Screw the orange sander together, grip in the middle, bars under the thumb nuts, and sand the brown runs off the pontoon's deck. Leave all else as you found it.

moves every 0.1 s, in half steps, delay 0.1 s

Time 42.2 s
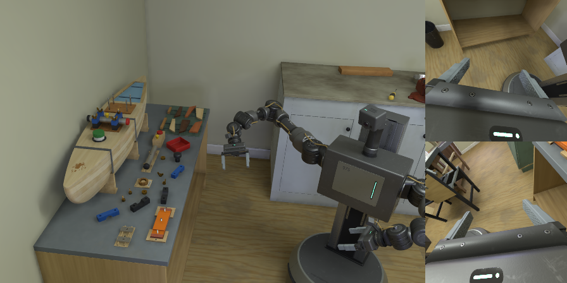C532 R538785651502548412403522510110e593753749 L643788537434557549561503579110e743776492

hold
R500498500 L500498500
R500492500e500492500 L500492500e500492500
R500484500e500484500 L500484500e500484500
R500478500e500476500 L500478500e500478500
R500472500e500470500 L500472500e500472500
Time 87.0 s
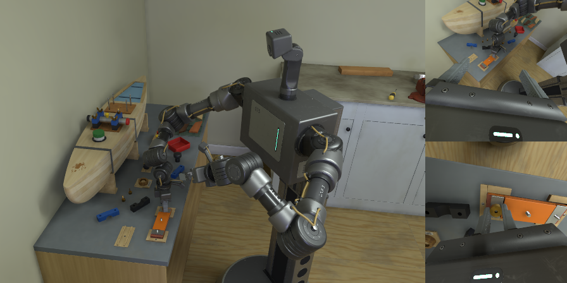C532 R454812602500600500525500403024e460722659 L493699521462557573589503545110e564687437

hold
R500498500500500500510
hold
hold
hold
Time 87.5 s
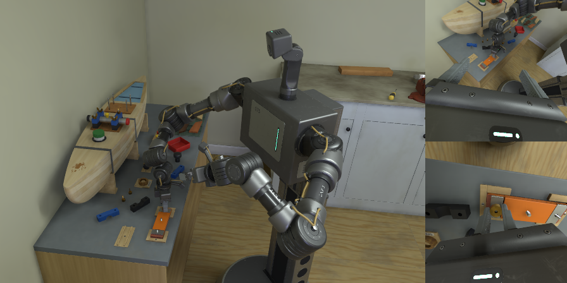C532 R454812602500600500524500403024e460723659 L493699521462557573589503545110e564687437

hold
hold
R500500500500476500500
R500500500500434500500e492488496
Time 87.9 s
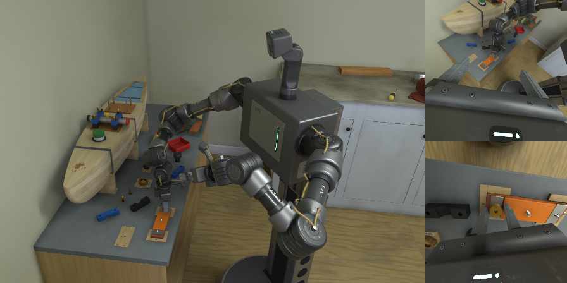C532 R454812602500600500525500403034e459722659 L493699521462557573589503545110e564687437

R500500500500404500500
R502500499500394500500
R502500499500390500500
R501500502500390500500e488480494
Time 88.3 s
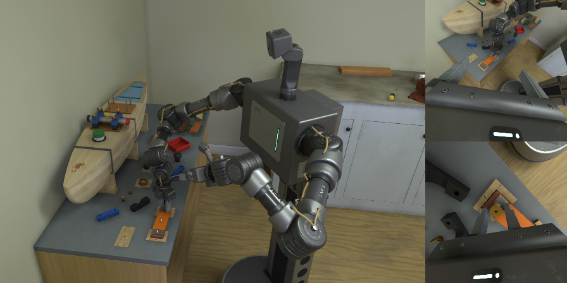C532 R454812602500600500580500440034e458720658 L493699521462557573589503545110e564687437

R501500502500390500500
R500500500500392500500
R500500500500390500500
R500500500500390500500e490478493
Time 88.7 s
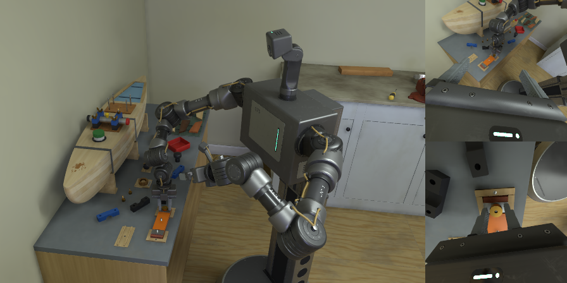C532 R454812602500600500599500515034e456716657 L493699521462557573589503545110e564687437

R500498500500392500500
R500498500500392500500
R501500502500392500500
R500500500500390500500
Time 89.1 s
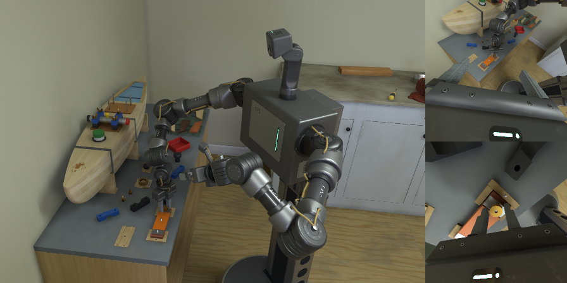C532 R454812602500600500560500580034e454712655 L493699521462557573589503545110e564687437

R500500500500392500500e490478490
R498500501500392500500
R500500500500390500500
R500500500500390500500
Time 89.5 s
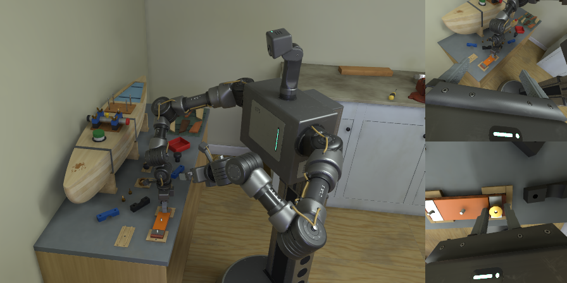C532 R454812602500600500486500599034e452708653 L493699521462557573589503545110e564687437

R500498500500390500500
R499498498499392498500e489474485
R500500500499390498500
R500500500500392500500
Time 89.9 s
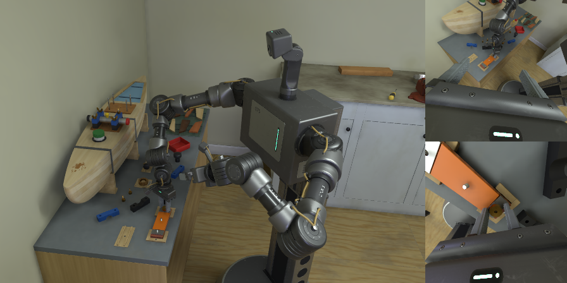C532 R454812602500600500420500560034e450704650 L493699521462557573589503545110e564687437

R500500500500390500500
R500500500500392500500
R500498500500392500500e497488492
R502500499500392500500
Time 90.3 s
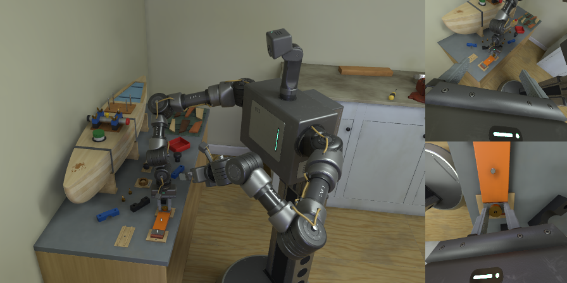C532 R454812602500600500401500485034e449700647 L493699521462557573589503545110e564687437

R500500500500392500500e500500500
R500500500500392500500
R500500500499414498500
R499498498500454500500
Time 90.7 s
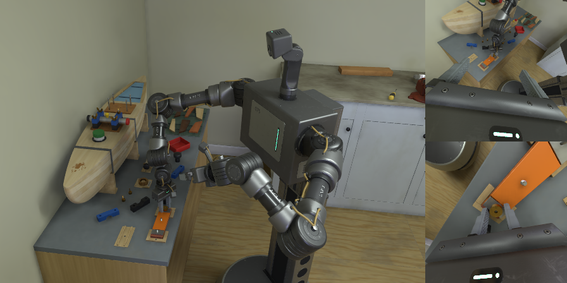C532 R454812602500600500439500421034e449700646 L493699521462557573589503545110e564687437

R500500500500488500500
R501500502
R501500502500502500480
hold
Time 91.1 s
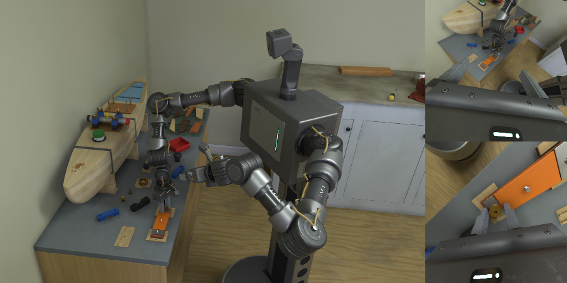C532 R454812602500600500449500414034e448699645 L493699521462557573589503545110e564687437

R500500500500500500500
hold
R500500500
hold
R500500500500524500500
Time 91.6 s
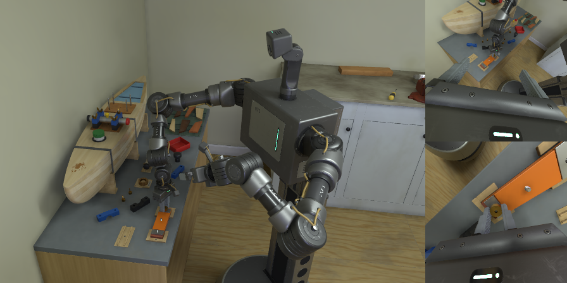C532 R454812602500600500448500414024e448699645 L493699521462557573589503545110e564687437

R500500500500566500500
R500500500500596500500
R500500500500606500500
R500500500500610500500
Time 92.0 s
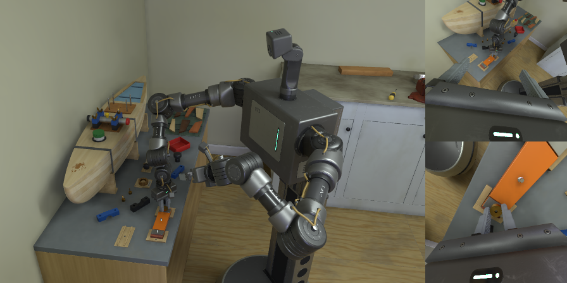C532 R454812602500600500419500441024e449701647 L493699521462557573589503545110e564687437

R500500500500610500500
R500500500500608500500
R500500500500608500500
R501500502500608500500
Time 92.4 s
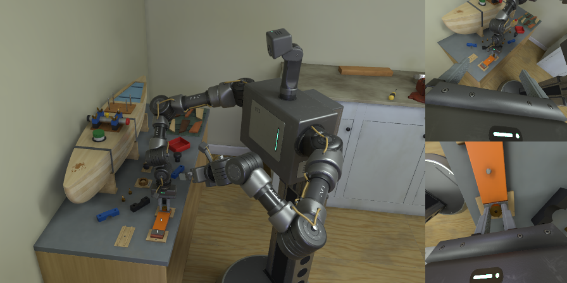C532 R454812602500600500401500516024e451706651 L493699521462557573589503545110e564687437

R501500502500608500500
R500500500500608500500
R500500500500608500500e506514508
R502500499500610500500
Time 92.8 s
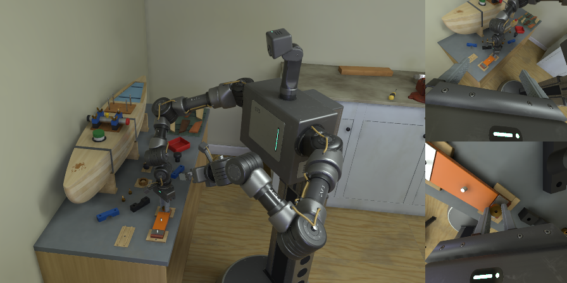C532 R454812602500600500440500580024e453710654 L493699521462557573589503545110e564687437

R500500500500608500500
R500500500500610500500
R500500500500608500500
R503500500500610500500
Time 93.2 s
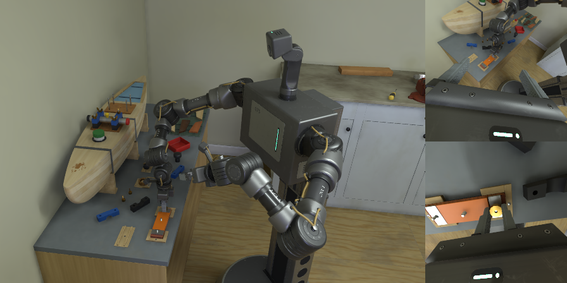C532 R454812602500600500515500599024e455714656 L493699521462557573589503545110e564687437

R502500499500608500500e508514504
R502500499500608500500
R500500500500608500500
R500500500500608500500
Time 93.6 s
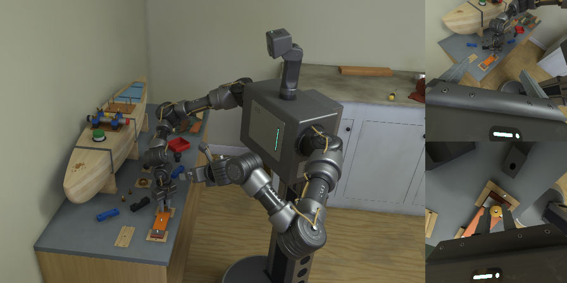C532 R454812602500600500581500559024e456717657 L493699521462557573589503545110e564687437

R500500500500610500500
R502500499500610500500
R502500499500610500500e499500498
R502500499500610500500
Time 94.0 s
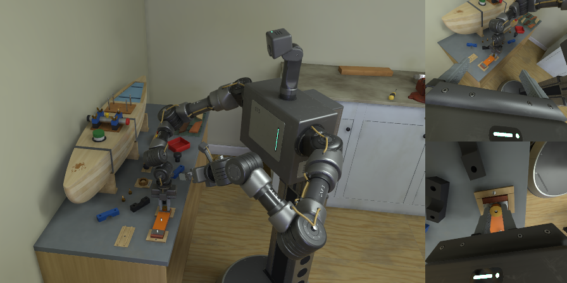C532 R454812602500600500599500485024e459721658 L493699521462557573589503545110e564687437

R500500500500610500500e500500500
R500500500500608500500e497494500
R499500498500610500500
R499500498500586500500
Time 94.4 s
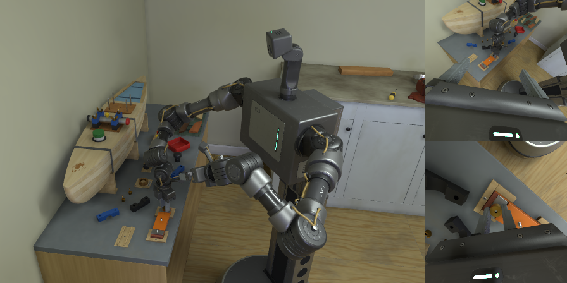C532 R454812602500600500560500420024e458721658 L493699521462557573589503545110e564687437

R500500500500544500500
hold
R500500500500502500500
hold
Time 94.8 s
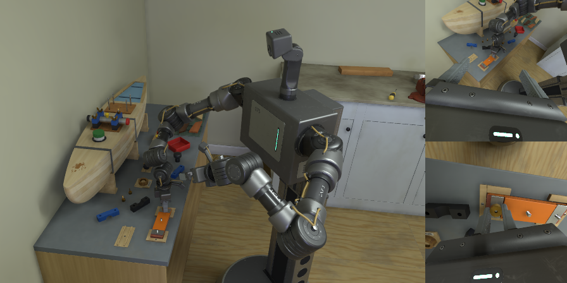C532 R454812602500600500524500403024e459722658 L493699521462557573589503545110e564687437

hold
R500500500500500500510
hold
hold
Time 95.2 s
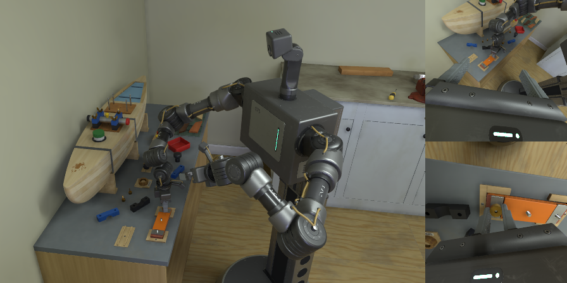C532 R454812602500600500524500403025e459722658 L493699521462557573589503545110e564687437

hold
R500500500500476500500
R501500502500434500500e492484499
R501500502500402500500
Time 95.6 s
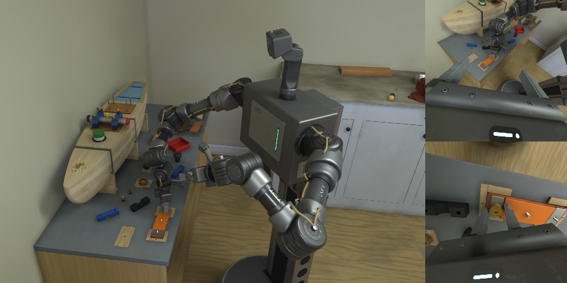C532 R454812602500600500535500406034e459722658 L493699521462557573589503545110e564687437

R500498500500392500500
R500500500500392500500
R500498500500390500500
R501500502500392500500e488480494
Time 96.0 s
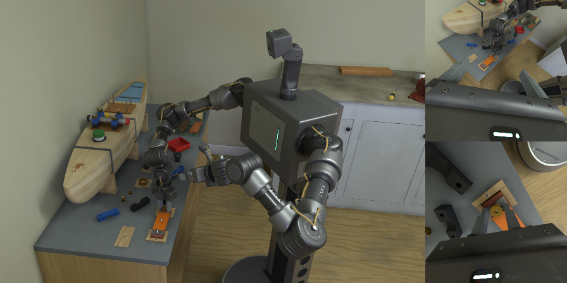C532 R454812602500600500590500457034e457718657 L493699521462557573589503545110e564687437

R500498500500390500500
R500500500500390500500
R500500500500392500500
R501500502500390500500
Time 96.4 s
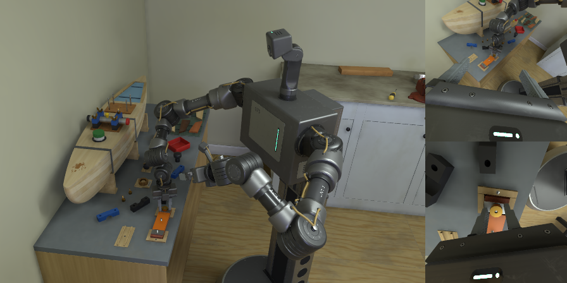C532 R454812602500600500594500534034e455714656 L493699521462557573589503545110e564687437

R500498500500392500500e489478488
R500500500500392500500
R500500500500392500500
R500500500500392500500
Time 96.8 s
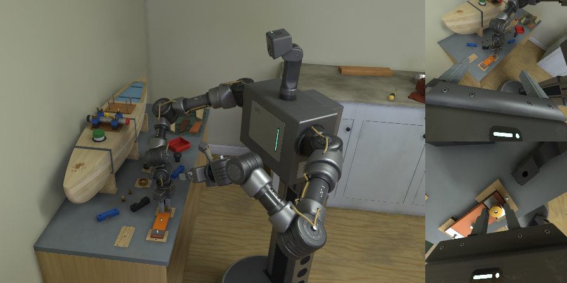C532 R454812602500600500543500590034e453710654 L493699521462557573589503545110e564687437

R500498500500390500500e491478487
R500498500500392500500
R500500500500392500500
R500500500500392500500
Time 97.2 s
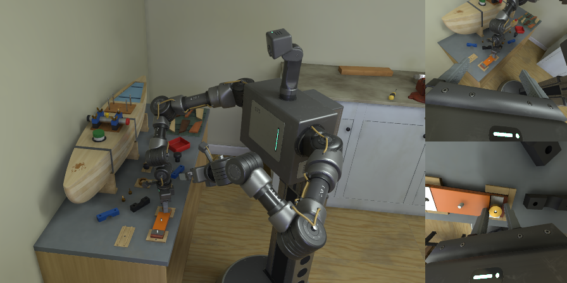C532 R454812602500600500466500594034e451706652 L493699521462557573589503545110e564687437

R500500500500392500500e491476484
R500500500500392500500
R500500500500390500500
R500500500499390498500
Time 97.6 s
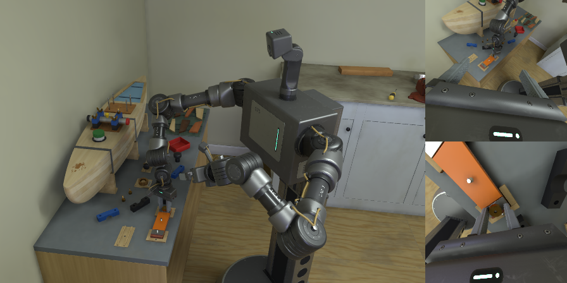C532 R454812602500600500410500543034e449702648 L493699521462557573589503545110e564687437

R500498500500392500500e498492494
R500500500500392500500
R500500500500390500500e499496498
R499500498500390500500
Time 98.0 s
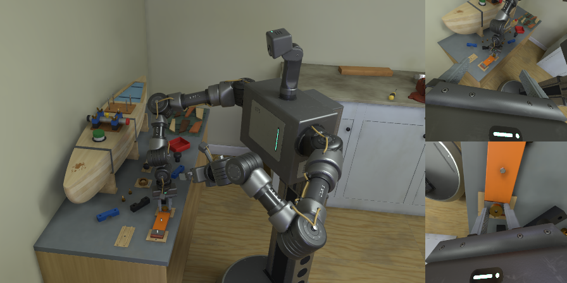C532 R454812602500600500406500467034e449700646 L493699521462557573589503545110e564687437

R500500500500390500500
R499498498500414500500
R501500502500456500500
hold
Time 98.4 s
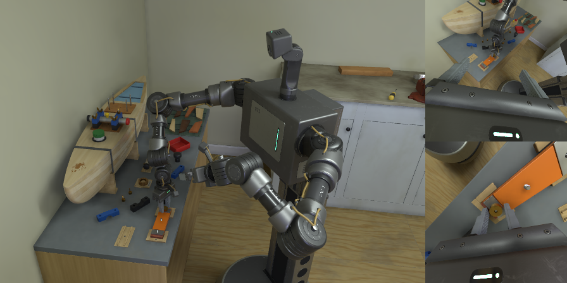C532 R454812602500600500447500415034e448698644 L493699521462557573589503545110e564687437

R501500502
R500500500500502500480
hold
hold
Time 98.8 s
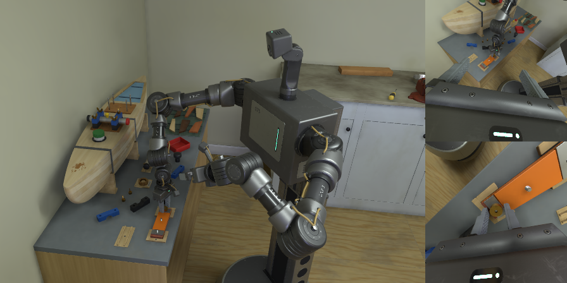C532 R454812602500600500448500414034e448697644 L493699521462557573589503545110e564687437

hold
hold
hold
R500498500500524500500
R500498500500564500500
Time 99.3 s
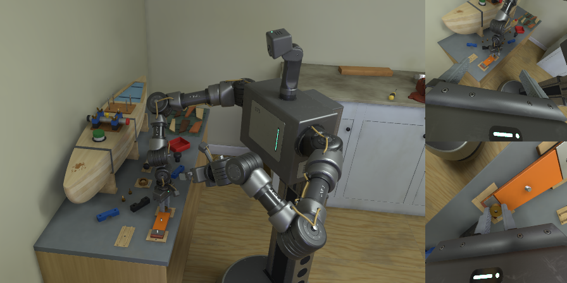C532 R454812602500600500448500414024e448697644 L493699521462557573589503545110e564687437

R500500500500596500500
R500500500500608500500
R500500500500608500500
R500500500500608500500
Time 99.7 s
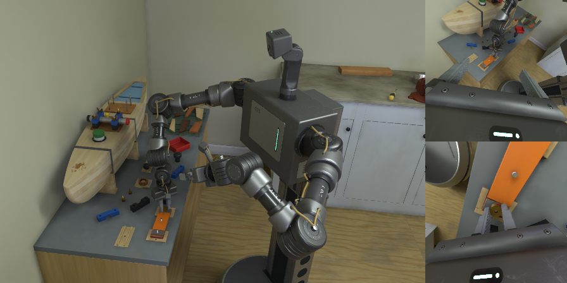C532 R454812602500600500409500458024e449701647 L493699521462557573589503545110e564687437

R500498503500610500500
R501498502500610500500
R500500500500610500500
R500500500500608500500
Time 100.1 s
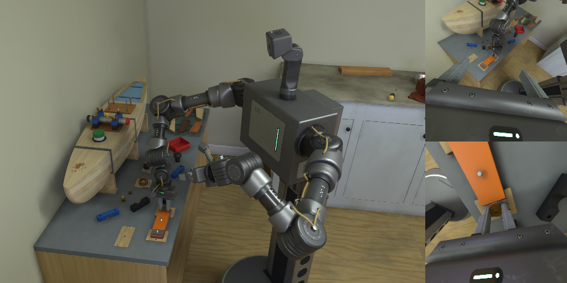C532 R454812602500600500406500534024e451706651 L493699521462557573589503545110e564687437

R500500500500608500500
R502500499500608500500e507514510
R502498499500608500500
R502498499500610500500
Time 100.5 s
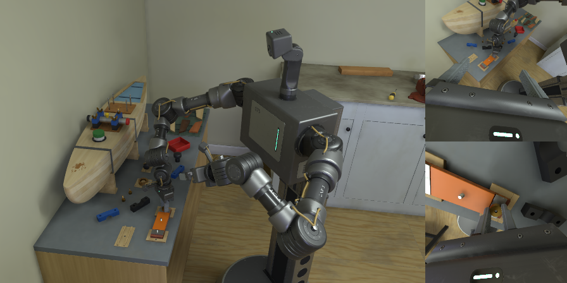C532 R454812602500600500457500590024e453710654 L493699521462557573589503545110e564687437

R500500500500610500500
R500500500500610500500
R501498502500610500500
R501498502500608500500e508514507
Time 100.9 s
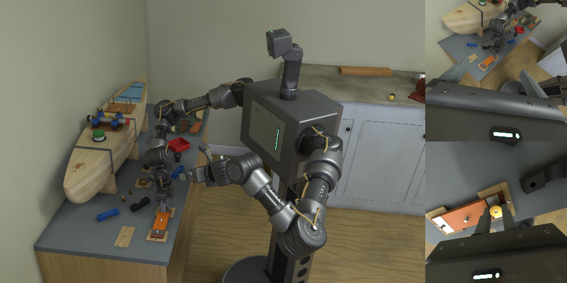C532 R454812602500600500534500594024e455714656 L493699521462557573589503545110e564687437

R500500500500608500500
R500500500500610500500
R502498499500608500500
R502498499500610500500
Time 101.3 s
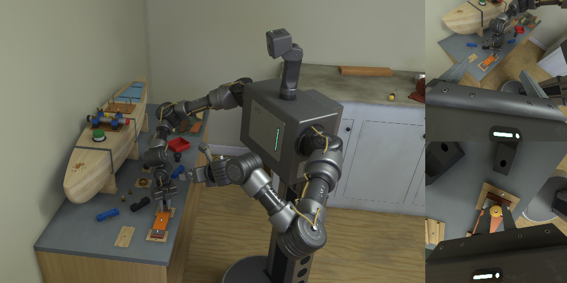C532 R454812602500600500591500542024e457717657 L493699521462557573589503545110e564687437

R502500499500608500500e507512502
R500500500500608500500
R500500500500610500500e504506502
R500498500500610500500e500500500
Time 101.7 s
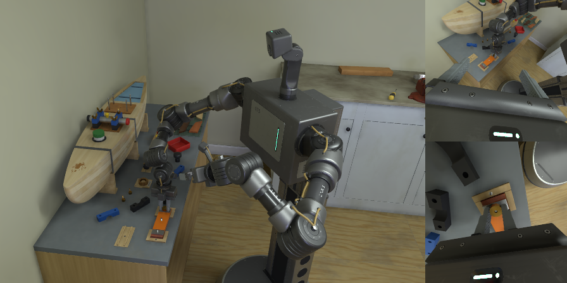C532 R454813602500600500594500466024e458721658 L493699521462557573589503545110e564687437

R500498500500608500500
R500498500500610500500
R500500500500586500500
R500500500500544500500
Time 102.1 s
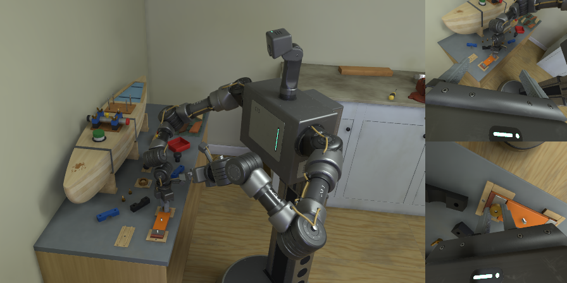C532 R454812602500600500542500409024e459722658 L493699521462557573589503545110e564687437

hold
hold
hold
R500498500500500500510
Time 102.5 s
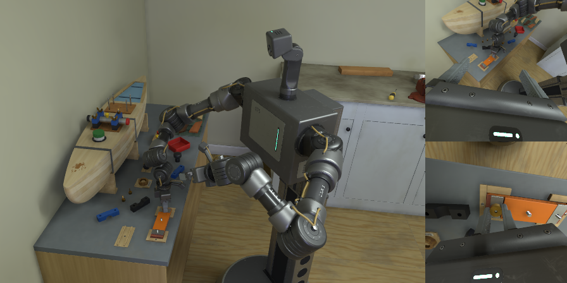C532 R454813602500600500524500403024e460723659 L493699521462557573589503545110e564687437

hold
hold
hold
R502500499500476500500
R500500500500434500500e490486497
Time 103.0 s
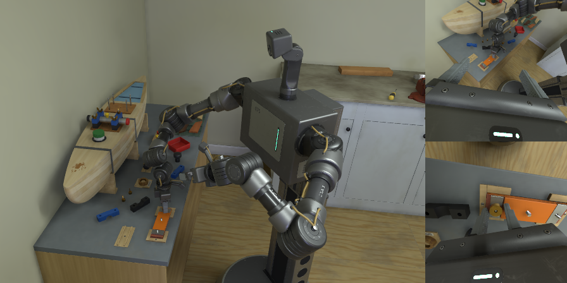C532 R454812602500600500524500403034e460723659 L493699521462557573589503545110e564687437

R500500500500404500500
R500500500500394500500
R503500500500390500500
R500500500500390500500e488480494
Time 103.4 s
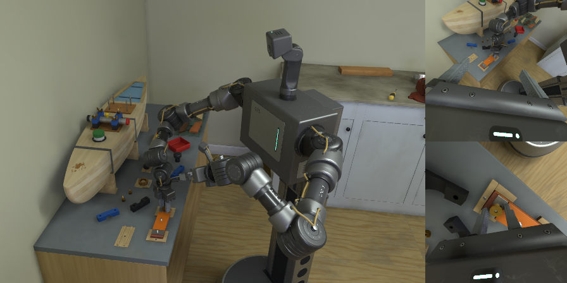C532 R454813602500600500574500433034e458721658 L493699521462557573589503545110e564687437

R500500503500390500500
R500498500500392500500
R500498500500392500500
R500500500500392500500
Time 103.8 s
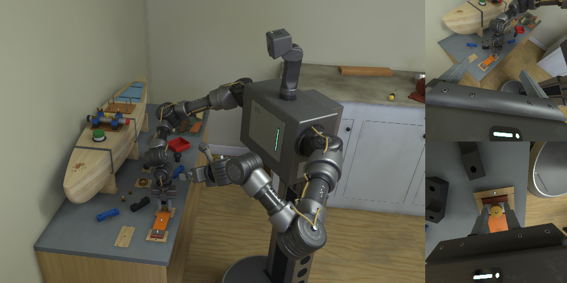C532 R454812602500600500600500505034e456717657 L493699521462557573589503545110e564687437

R501500502500390500500e488478491
R500500500500390500500
R500500500500390500500
R500500500500390500500
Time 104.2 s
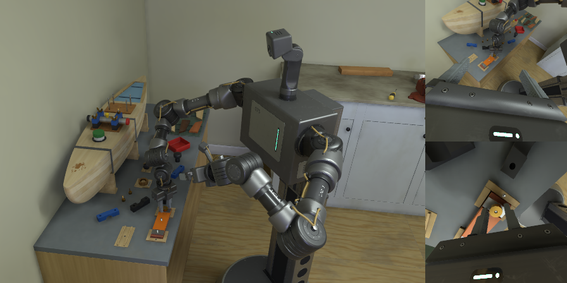C532 R454812602500600500567500574034e454713655 L493699521462557573589503545110e564687437

R500498500500392500500
R500500503500392500500e491478487
R500500500500390500500
R500500500500390500500
